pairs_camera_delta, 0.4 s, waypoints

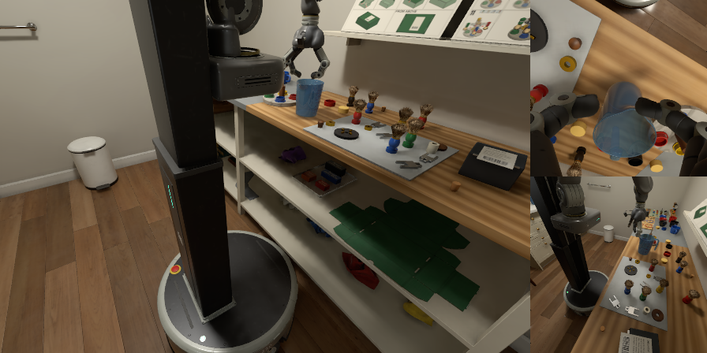R 160 -394 961, 1 82 57, -87 -27 41, 40, tips 0 -34 158, 30 124 157, 0 29 160, -30 125 157. Base. Camera 1226, 3 -84 -55

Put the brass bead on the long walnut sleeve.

position x=+85 y=+42 z=-24 rotation rx=-0.8 ry=-12.3 rz=-6.2 grip=+1 thumb thumb_x=+0 thumb_y=+2 thumb_z=+0 index index_x=+0 index_y=+1 index_z=+0 middle middle_x=+0 middle_y=+2 middle_z=+0 ring ring_x=+0 ring_y=+1 ring_z=-1 | base forward=+0 left=+0 turn_left=+0.0
